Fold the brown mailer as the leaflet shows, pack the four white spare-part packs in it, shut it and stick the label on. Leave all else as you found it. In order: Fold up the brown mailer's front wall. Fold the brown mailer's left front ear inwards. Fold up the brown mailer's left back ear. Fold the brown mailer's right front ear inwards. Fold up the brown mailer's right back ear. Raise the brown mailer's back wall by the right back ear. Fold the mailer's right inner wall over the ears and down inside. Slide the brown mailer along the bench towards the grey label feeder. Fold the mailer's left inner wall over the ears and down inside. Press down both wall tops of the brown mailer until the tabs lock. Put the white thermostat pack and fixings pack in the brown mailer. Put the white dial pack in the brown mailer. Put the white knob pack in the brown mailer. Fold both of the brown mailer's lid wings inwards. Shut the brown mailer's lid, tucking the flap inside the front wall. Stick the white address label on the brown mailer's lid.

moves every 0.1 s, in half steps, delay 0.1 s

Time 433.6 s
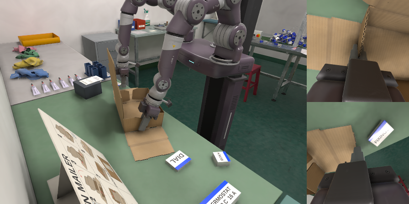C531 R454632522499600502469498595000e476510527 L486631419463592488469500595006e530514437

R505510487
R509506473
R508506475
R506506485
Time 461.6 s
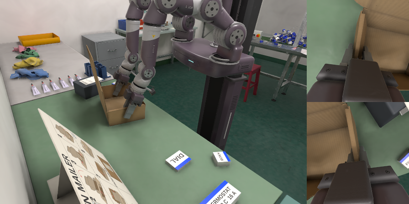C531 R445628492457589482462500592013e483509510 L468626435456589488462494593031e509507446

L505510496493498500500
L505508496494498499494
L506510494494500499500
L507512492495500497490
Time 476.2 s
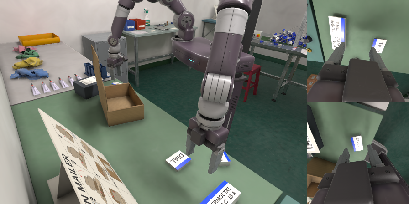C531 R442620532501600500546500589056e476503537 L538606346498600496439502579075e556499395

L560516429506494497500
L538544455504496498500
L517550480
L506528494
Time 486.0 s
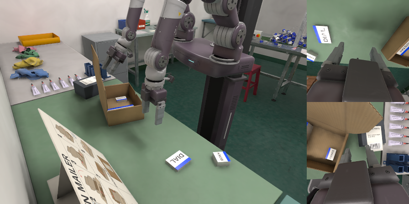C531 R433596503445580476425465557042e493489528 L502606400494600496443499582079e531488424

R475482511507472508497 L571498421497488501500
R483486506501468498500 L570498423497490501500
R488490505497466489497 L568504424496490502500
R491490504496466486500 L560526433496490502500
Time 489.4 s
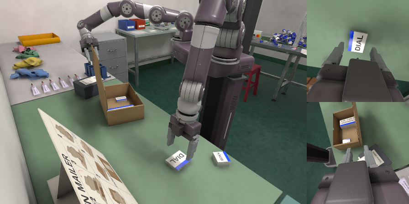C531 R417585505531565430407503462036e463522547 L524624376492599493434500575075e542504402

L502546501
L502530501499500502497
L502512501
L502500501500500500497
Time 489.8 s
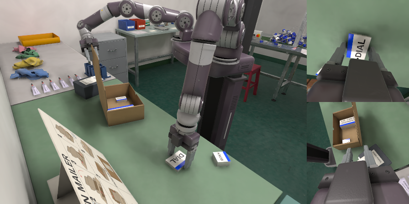C531 R417585505531565430407503462036e463522547 L524632376492599493434500575070e541510400

hold
L501498503500500500497
hold
L502496501499500502497
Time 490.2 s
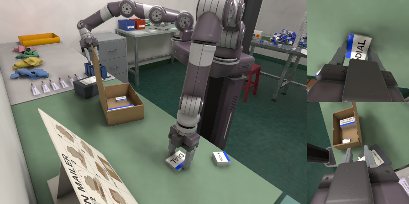C531 R417585505531565430407503462036e463522547 L524633376492599493434500575064e541510400

L502470501499502502500
L502438501500504500497
L503414502500506500500
L501400503500506500497
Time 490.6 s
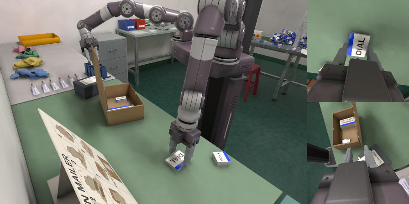C531 R417585505531565430407503462036e463522547 L524624376491599493435500576058e543500404

L486406520500508500500
L467424541501510498497
L450454559501508498500
L439480573501508498497
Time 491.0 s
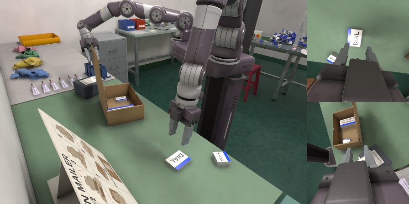C531 R417585505531565430407503462036e463522547 L520608380491599493439500579052e544489411

R502498501 L435496580500508500500
L434500582502508501497
L431498583502508501500
L431498583502508501497
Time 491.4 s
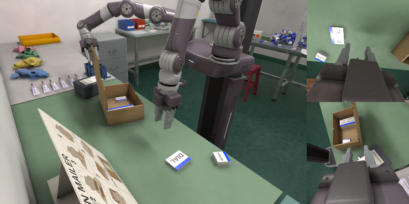C531 R417585505531565430407503462036e463522547 L504605398491599494444501583046e533486425

L431500583502506501500
L433500584502506501497
L431498583502508501500
L432498581502508501497
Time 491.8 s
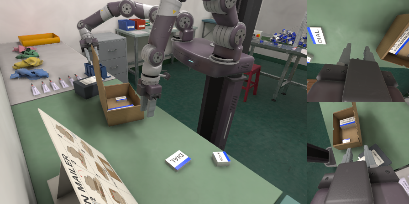C531 R417585505531565430407503462036e463522547 L490605416491599494448501586040e524487436

L432500581501508503500
L431500583501508503497
L431500583502508501500
L431500583502508501497
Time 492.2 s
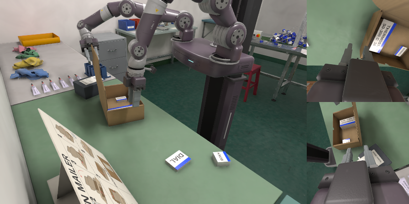C531 R417585505531565430407503462036e463522547 L475605433491599494453501588034e517491447

L431500583502508501500
L432498581502508501497
L432498581502508501500
L433500579501506503497
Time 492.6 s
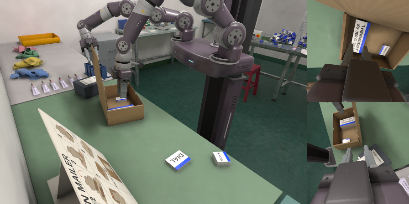C531 R417585505531565430407503462036e463522547 L460605450491599495458501591028e511497458

L446514566502506501500
L462530550502504501497
L479526527
L493510508501502503497
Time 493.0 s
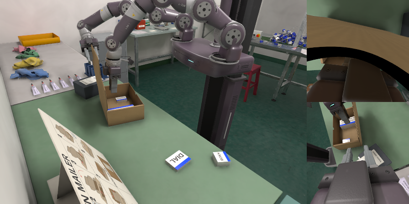C531 R417585505531564430407503462036e463522547 L449609463491599496461500592022e506505464

hold
L503498499500500500497
L503498499500500500500
L503498499500500500497
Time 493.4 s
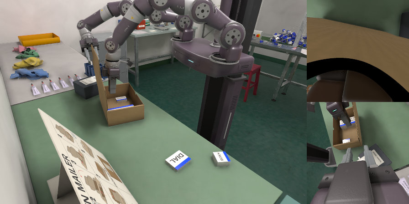C531 R417585505531564430407503462036e463522547 L448610463490599496462500592016e506506464

hold
L504498498500500500540
L515488483502498501540
L532476465502496501540
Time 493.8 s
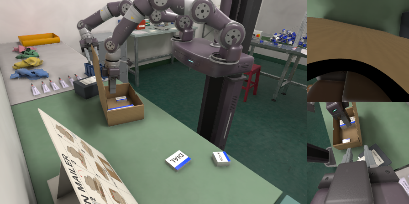C531 R417585505531564430407503462036e463522547 L449610463490599496462500592046e506504463

L551478444500494500526
L565488429500492500500
L570496420500492500500
L571500418498490499500
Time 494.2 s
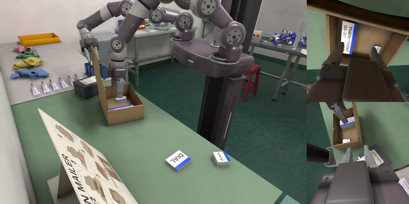C531 R417585505531564430407503462036e463522547 L460606450490599496457499591079e512496455

L571500418498490499500
L570498420500492500500
L571498421500492500500
L572498419499490497500
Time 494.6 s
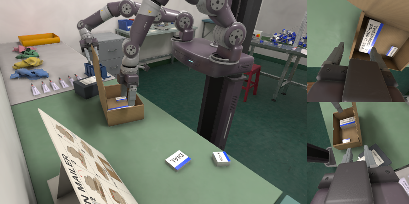C531 R417585505531564430407503462036e463522547 L474606433490599495452499588079e519491444

L570498420499490497500
L570500420498492499500
L571500421498492499500
L571498421498490499500
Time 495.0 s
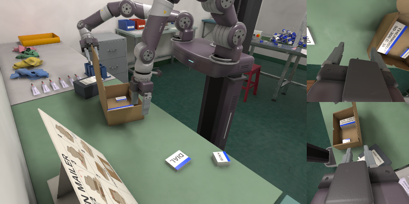C531 R417585505531564430407503462036e463522547 L489606416490599495446499584079e526488433

L571498418500490500500
L571500418500492500500
L571500418498490499500
L570498420498490499500
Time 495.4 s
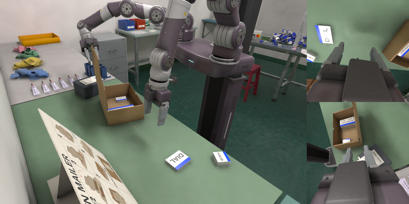C531 R417585505531564430407503462036e463522547 L504606399490599494441499581079e535487422

Re499504497 L570498420498492499500e537502448
L570500420499492497500
L563520428499492497500
L551544440498492499500
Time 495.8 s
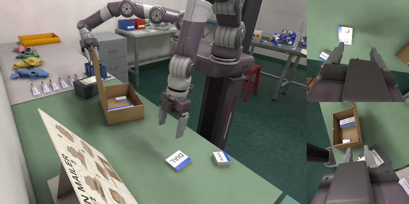C531 R417585505531564430407503462036e463522547 L518607382491599494436499577079e544489411

L534562462
L516568484
L504548498
L501518503
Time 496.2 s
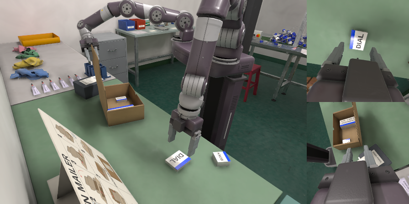C531 R417585505531565430407503462036e463522547 L524618375492599494434499575079e544498405

hold
hold
L501522503500500500497
L498546503500498500496
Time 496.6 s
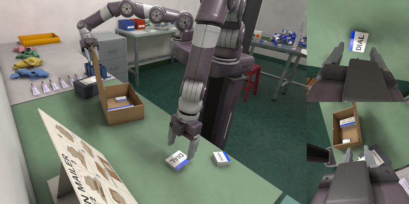C531 R417585505531565430407503462036e463522547 L524621376492599493434500575079e543501403

L499554502500498500497
L502546501
L503528502500500500497
L502510501
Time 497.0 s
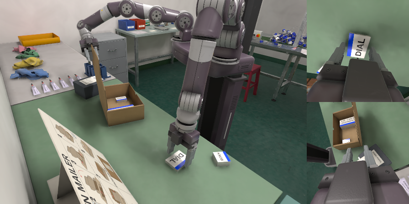C531 R417585505531565430407503462036e463522547 L524632376493600493433500574070e541510400

L502500501499500502497
hold
L502500501500500500497
L501500503
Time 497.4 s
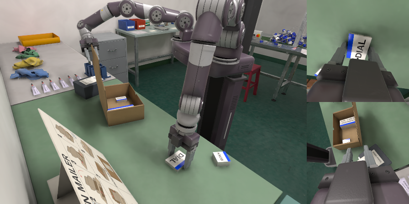C531 R417585505531565430407503462036e463522547 L524633376492599493433500574064e541510400

L501498503500500500497
hold
L502498501500500500497
hold
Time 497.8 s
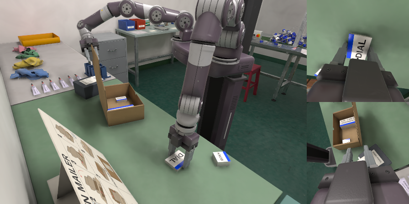C531 R417585505531565430407503462036e463522547 L523633376492599493433500574059e541510400

L502500501
hold
L502500501500500500497
L502500501500500500496
L502500501500500500509
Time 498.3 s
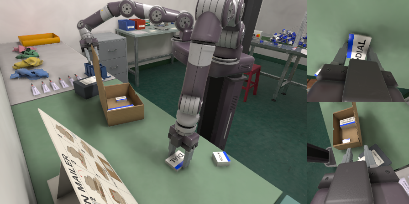C531 R417585505531565430407503462036e463522547 L523633376492599493433500574057e541510400

L502498501500500500497
L502474501500502500500
L502440501499504502500
L503412502499506502500
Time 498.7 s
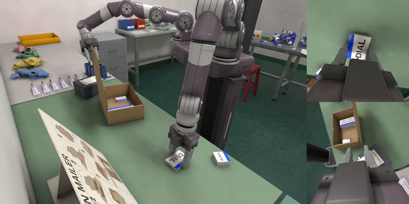C531 R417585505531565430407503462036e463522547 L523629376492599493434500575056e542505402

L502400504500508500500
L487406518501508498500
L468422539501508498500
L450450559500508500500
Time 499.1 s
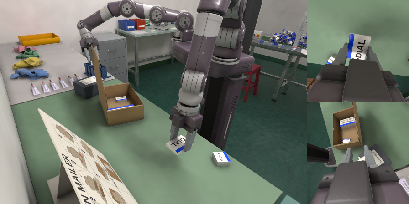C531 R417585505531565430407503462036e463522547 L521610378492599493438500578055e544489411

L437480572502508501500
L432496581503508499500
L432498581500508500500
L434498582500508500500
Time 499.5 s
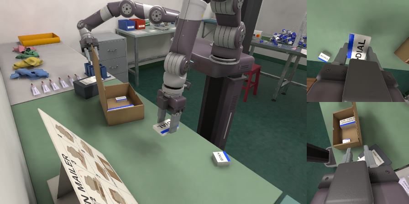C531 R417585505531565430407503462036e463522547 L508605394492599494443500582055e535487422

L433498584502508501500
L431498583502508501500
L429500582502508501500
L431500583502508501500
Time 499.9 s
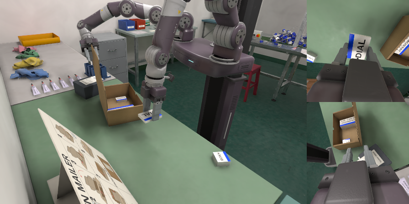C531 R417585505531565430407503462036e463522547 L495605409492599494447501585055e529487430

L431498583501508503500
L431500583501508503500
L431500583502506501500
L431500583502506501500
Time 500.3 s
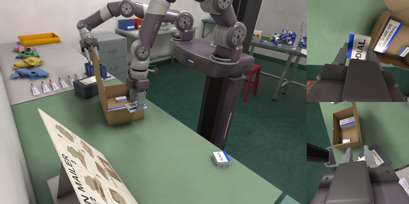C531 R417585505531565430407503462036e463522547 L478605428491599494452501588055e519490445

L431498583502508501500
L434498582502508501500
L432500581502508501500
L432500581502508501500
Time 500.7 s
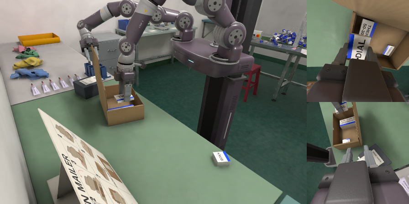C531 R417585505531565430407503462036e463522547 L463605446491600495457501590055e512495455

L433500579501508503500
L445514567501506503500
L460528549
L479524527502502501500
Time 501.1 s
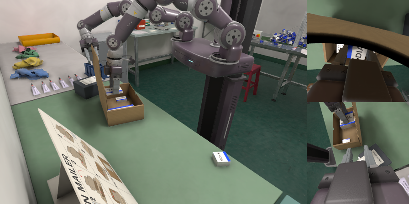C531 R417585505531564430407503462036e463522547 L450607461491599495461501592055e506504463

L495510509
hold
hold
hold
